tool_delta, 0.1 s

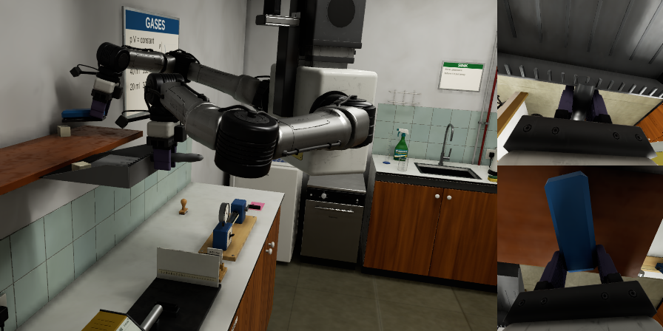R -445 218 1372, -26 96 -2, -8 0 100, 49. L -181 276 1026, 1 100 0, 19 0 98, 22. Base. Camera 846, 2 25 97, 100 -6 0

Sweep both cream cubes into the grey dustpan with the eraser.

R511524503496501516496 L500499499500501500494 B500500500
